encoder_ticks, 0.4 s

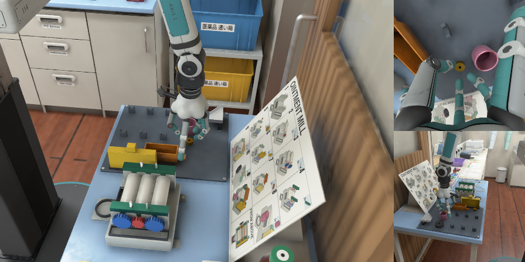R joints 2 66 97 0 17 -14, 554 -15 46, 0 0 -100, 98 21 0, 34, tips 0 -25 146, 112 -36 130, 15 20 146, -14 20 147, -113 -36 129. Torso joints 929. Base. Camera 617 -831 776, -4 75 -66, 100 8 4
2069,2803,3150,2053,2238,1886,34,0,-25,146,112,-36,130,15,20,146,-14,20,147,-113,-36,129,929,0,0,2048

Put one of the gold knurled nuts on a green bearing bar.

2068,2850,3116,2055,2224,1885,34,0,-25,146,112,-36,130,15,20,146,-15,20,147,-113,-37,129,929,0,0,2048
